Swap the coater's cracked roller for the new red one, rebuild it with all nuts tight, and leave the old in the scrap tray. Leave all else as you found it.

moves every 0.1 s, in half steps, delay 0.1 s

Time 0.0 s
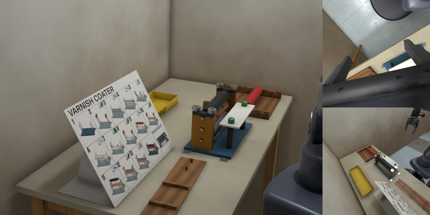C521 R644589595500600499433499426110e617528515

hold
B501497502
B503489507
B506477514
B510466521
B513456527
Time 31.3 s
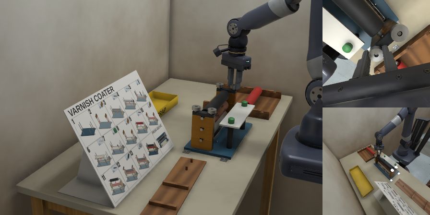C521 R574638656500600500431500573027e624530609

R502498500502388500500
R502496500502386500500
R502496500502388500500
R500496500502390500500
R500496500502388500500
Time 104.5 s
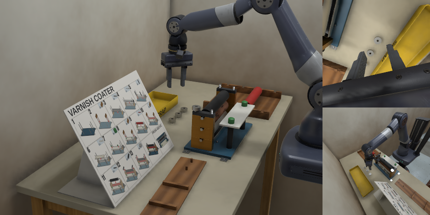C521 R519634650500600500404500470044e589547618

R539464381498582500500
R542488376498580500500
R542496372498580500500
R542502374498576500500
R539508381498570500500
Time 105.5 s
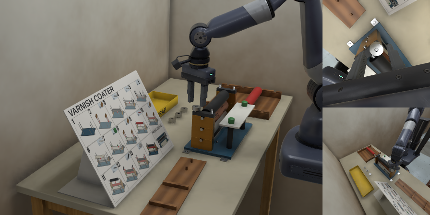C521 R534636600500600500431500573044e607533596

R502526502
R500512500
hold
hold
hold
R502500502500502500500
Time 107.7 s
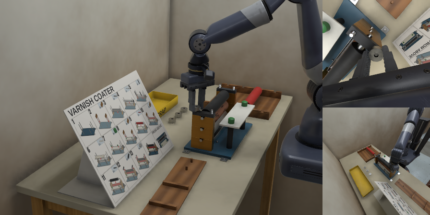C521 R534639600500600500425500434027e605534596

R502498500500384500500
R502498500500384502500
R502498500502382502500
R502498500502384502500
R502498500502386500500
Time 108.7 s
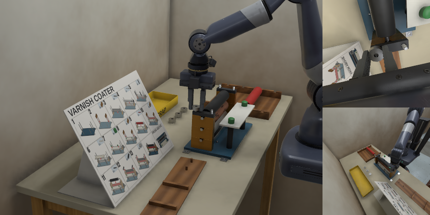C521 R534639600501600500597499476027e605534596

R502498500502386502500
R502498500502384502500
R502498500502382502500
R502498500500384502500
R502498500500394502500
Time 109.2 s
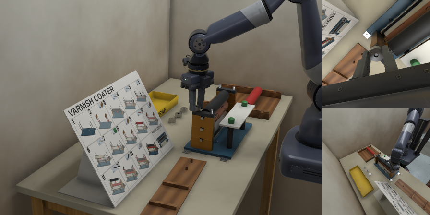C521 R534639600501600500558500581027e605534596

R502498500500434502500
R502498500500476502500
hold
hold
R502498500500500502513
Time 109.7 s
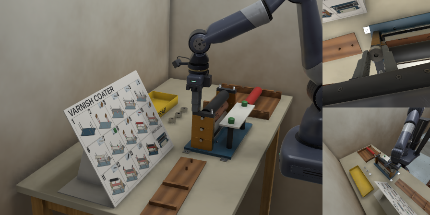C521 R534639600501600500532500595027e605534596

hold
hold
hold
R502498502500508500500
R502498502500550500500
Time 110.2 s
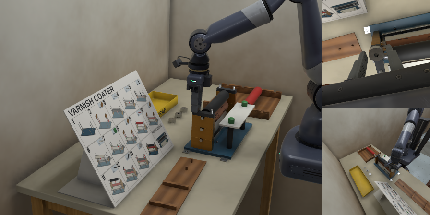C521 R534639600500600500534500594040e605534596

R502500500500596500500
R502500500498616500500
R502498500498618500500
R502498500500620500500
R500500500500618500500
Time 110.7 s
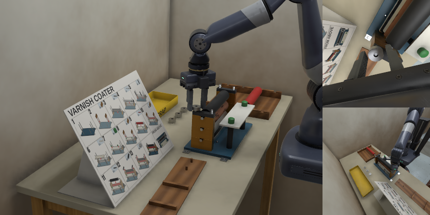C521 R534639600500600500595500532040e605534596

R500500500500620500500
R502498502498622500500
R502498500498620500500
R502500500498620500500
R502500500500618500500
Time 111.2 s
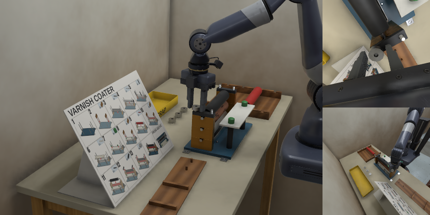C521 R534639600500600500570500428040e605534596

R502498502500622500500
R502498500498618500500
R502498500498620500500
R502500502498622500500
R502500502500622500500
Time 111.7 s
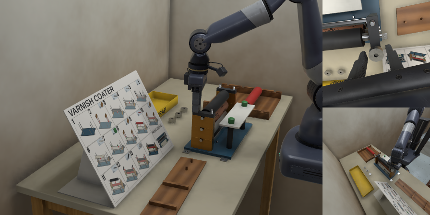C521 R534639600500600500456500410040e605534596

R502500500500622500500
R502498500498622500500
R502498500498622500500
R502498500500620500500
R500500500500620500500
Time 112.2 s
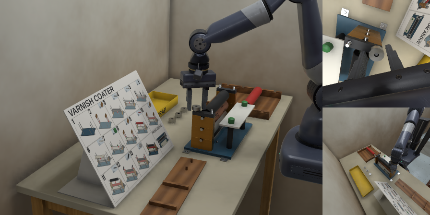C521 R534639600500600500400500491040e605534596

R502500500498620500500
R502498502498620500500
R502498502500612500460
R502498500500570500500
R502500500500526500500
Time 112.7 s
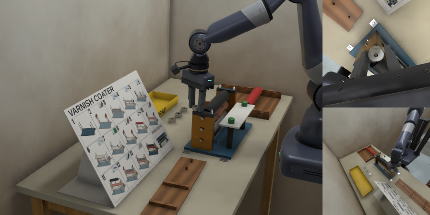C521 R534639600500600500445500583029e605534596

hold
R502498500500492500500
R502498500500450500500
R502498500500404502500
R502498500502386502500
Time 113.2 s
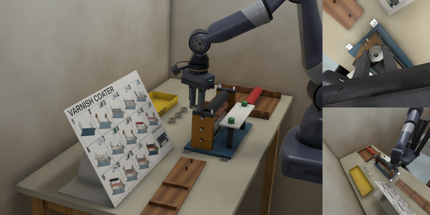C521 R534639600500600500427500568027e605534596

R502498500502382500500
R502498500502378500500
R502498500502378502500
R502498500502380502500
R502498500502382502500
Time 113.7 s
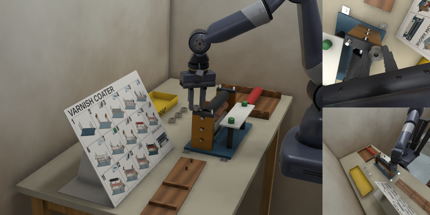C521 R534639600500600500411500454027e605534596

R502498500500380500500
R502498500500380500500
R502498500500380500500
R502498500502380500500
R502498500502380502500
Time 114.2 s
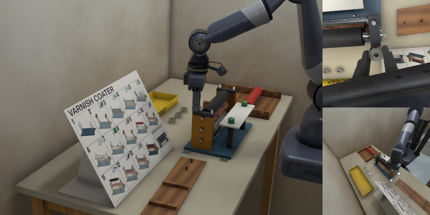C521 R534639600501600500491500400027e605534596

R502498500502380502500
R502498500502378500500
R502498500502380500500
R502498500502378500500
R502498500502380502500
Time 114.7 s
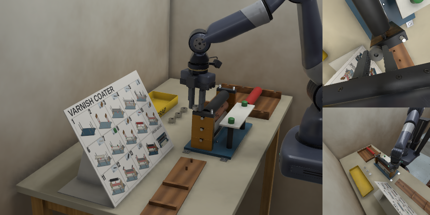C521 R534639600501600500592499460027e605534596

R502498500502380502500
R502498502502382502500
R502498502502382502500
R502498500502382502500
R502498500502378502500
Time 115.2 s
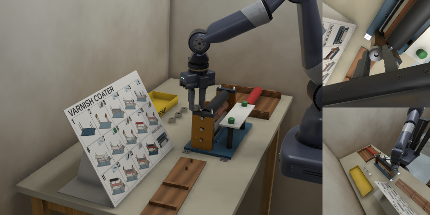C521 R534639600501600500583499555027e605534596

R502498500500386502500
R502498500500430502500
R502498500500476502500
hold
hold
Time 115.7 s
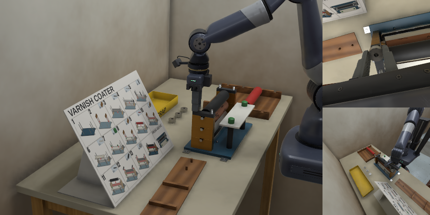C521 R534639600501600500532500595027e605534596

R502498500500500502513
hold
hold
hold
R502500502500508500500
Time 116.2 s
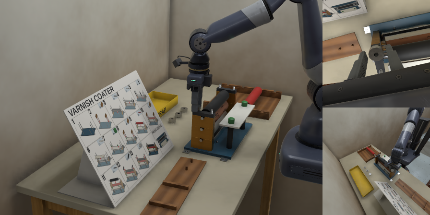C521 R534639600500600500532500595040e605534596

R502500502500550500500
R500500500500596500500
R502498500498614500500
R502498500498618500500
R502498502500620500500
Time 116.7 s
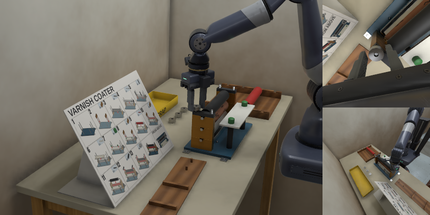C521 R534639600500600500585500553040e605534596

R502500500500622500500
R502500500500620500500
R502498500498620500500
R500498500498620500500
R502498502500618500500
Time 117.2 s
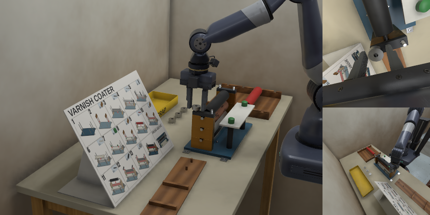C521 R534638600500600500577500437040e605534596

R502500500500620500500
R502500500498620500500
R502500500498620500500
R502498502498622500500
R502498500500620500500
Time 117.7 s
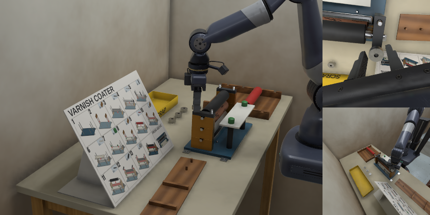C521 R534639600500600500476500403040e605534596

R502498500500620500500
R502500500498620500500
R502500502498618500500
R500498502500618500500
R500498500500622500500
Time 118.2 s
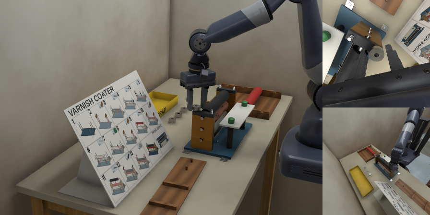C521 R534639600500600500402500479040e605534596

R502500500500622500500
R502500500498620500500
R502498500498618500500
R502498500500612500460
R502498500500570500500
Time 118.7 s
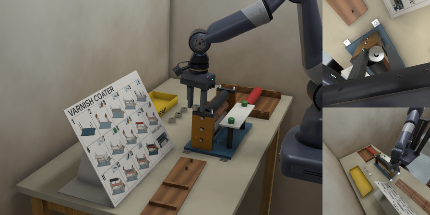C521 R534639600501600500430501572040e605534596

R502500500500526500500
hold
R502498500500490500500
R502498500500448500500
R502498500500406502500
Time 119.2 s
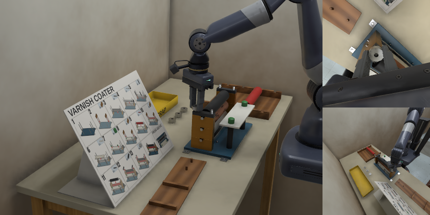C521 R534639600500600500434500575027e605534596

R502498500502384502500
R502498500502380500500
R502498500502380500500
R502498500502378502500
R502498500502378502500
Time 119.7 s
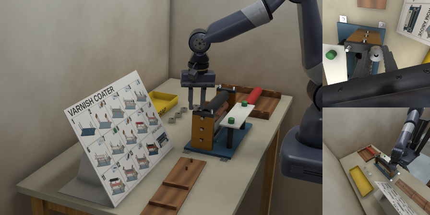C521 R534639600501600500403500474027e605534596

R502498500500382502500
R502498500500380502500
R502498500500380502500
R502498500500380500500
R502498500502382502500
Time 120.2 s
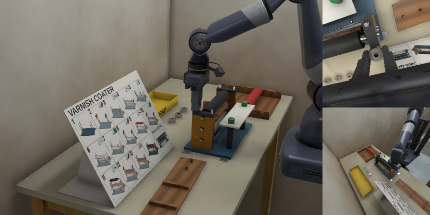C521 R534638600501600500469500405027e605534596

R502498500500378502500
R502498500500378500500
R502498500502382500500
R502498500502378500500
R502498500502378500500
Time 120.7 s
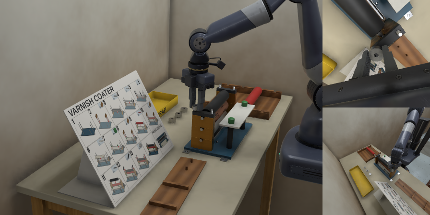C521 R534638600500600500580499440027e605534596

R502498500502380502500
R502498500502382502500
R502498500502380502500
R502498500502382502500
R502498500502378502500
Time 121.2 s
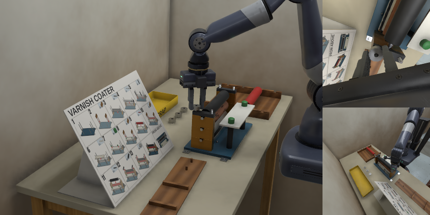C521 R534638600501600500589499545027e605534596

R502498500502378502500
R502498500500388502500
R502498500500428502500
hold
hold
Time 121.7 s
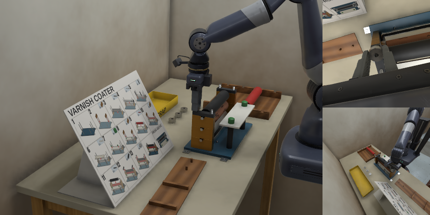C521 R534638600500600500532500595027e605534596

hold
R502498500500500500513
hold
hold
R502500500500500502500
R502500502500526502500
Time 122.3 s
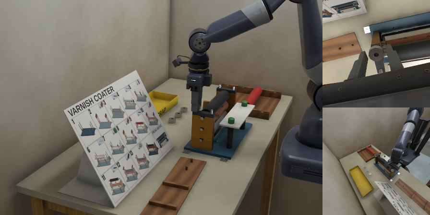C521 R534638600501600500532500595040e605534596

R502498502500574500500
R502498500498608500500
R502500500498618500500
R502500500500620500500
R502498500500618500500
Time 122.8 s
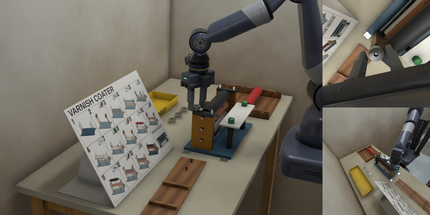C521 R534638600500600500586500552040e606534596

R502498500498618500500
R502500502498618500500
R500500502500622500500
R502498500500622500500
R502498500498622500500
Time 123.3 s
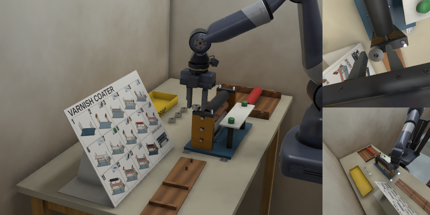C521 R534638600500600500577500437040e606534596

R502498500498620500500
R502500500498620500500
R502500500500622500500
R502498502500620500500
R500498500498620500500
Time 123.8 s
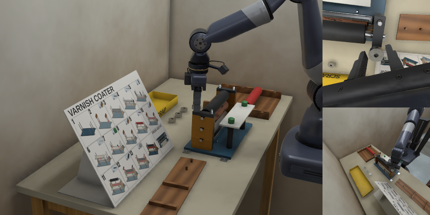C521 R534638600500600500487500401040e606534596

R502498500498618500500
R502500500498622500500
R502500500500620500500
R502500502500618500500
R502498502500618500500
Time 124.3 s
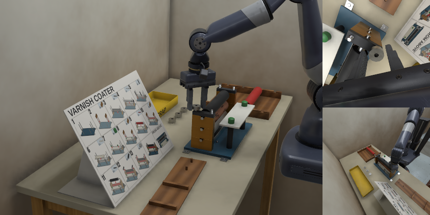C521 R534638600500600500402500479040e605534596

R502498500498620500500
R502498500498620500500
R502500500500622500500
R500500500500592500460
R500498500500544500500
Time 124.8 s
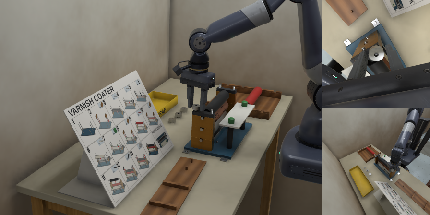C521 R534638600500600500431500573040e605534596

R502498502
hold
hold
hold
R502498500500472502500
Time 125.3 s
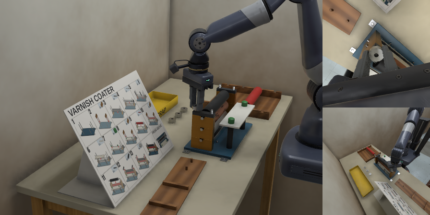C521 R534638600500600500447500585027e605534596

R502498500500426502500
R502498500500394500500
R502498500502384500500
R502498500502380500500
R502498500502380500500
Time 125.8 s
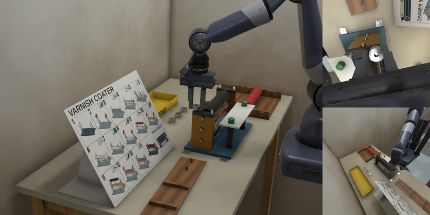C521 R534638600500600500400500509027e605534596

R502498500502378502500
R502498500500378502500
R502498500500380500500
R502498500500382502500
R502498500500380502500
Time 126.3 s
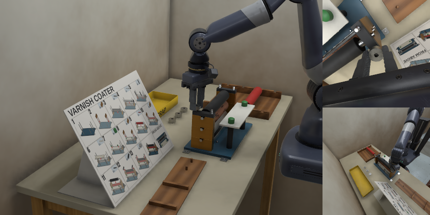C521 R534638600500600500450500414027e606534596

R502498500502380500500
R502498500502380500500
R502498500500378502500
R502498500500378502500
R502498500502382500500
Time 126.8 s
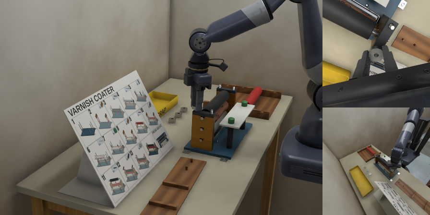C521 R534638600500600500556500417027e606534596

R502498500502380500500
R502498500502382502500
R502498500502380502500
R502498500502378502500
R502498500502380502500
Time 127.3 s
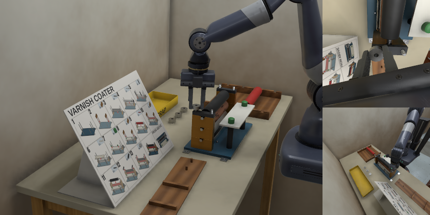C521 R534638600501600500599499515027e605534596

R502498500502380502500
R502498500500380502500
R502498500500380502500
R502498500500408502500
R502498500500456502500
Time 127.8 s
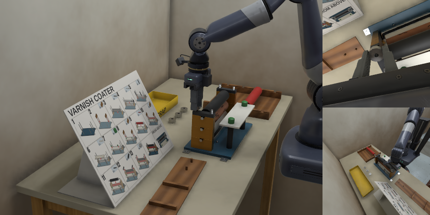C521 R534638600501600500542500591027e605534596

hold
hold
R502498500500500502513
hold
hold
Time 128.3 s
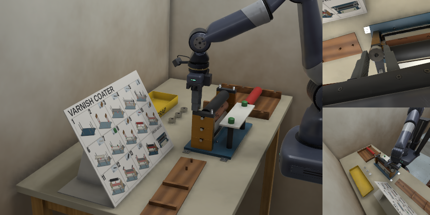C521 R534638600500600500532500595036e606534596

R502500500500500500500
R502500500500508500500
R502498500500548500500
R502498502500590500500
R502500502498610500500
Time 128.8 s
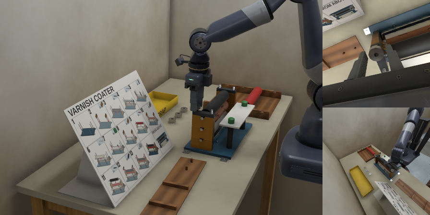C521 R534638600500600500563500578040e606534596

R502500500498612500500
R502498500500616500500
R502498500500616500500
R502498500498616500500
R502500500498616500500
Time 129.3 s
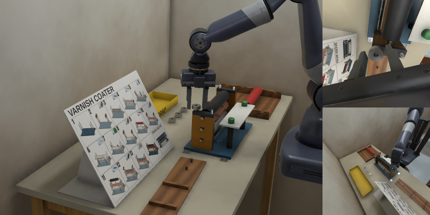C521 R534638600500600500600500495040e606534596

R502500502500616500500
R502500502500612500500
R502498500498616500500
R502498500498616500500
R500498500498614500500
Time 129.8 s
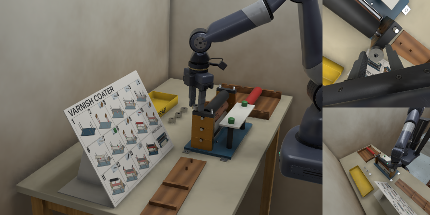C521 R534638600500600500532500405040e606534596

R500500500500614500500
R502500500500614500500
R502498500498614500500
R502498502498614500500
R502500502500614500500
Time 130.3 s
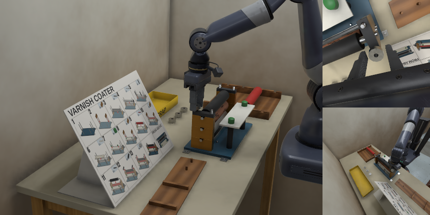C521 R534638600500600500441500419040e606534596

R502500500500614500500
R502498500498612500500
R502498500498614500500
R502498500500606500460
R502500500500566500500
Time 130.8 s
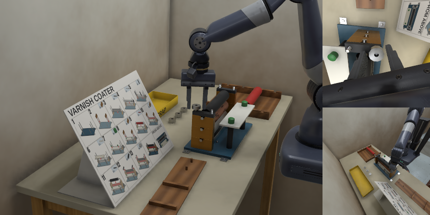C521 R534638600500600500401500513040e606534596

hold
R502500502500504500500
R502500502500492500500
R502498500500452500500
R502498500500410500500
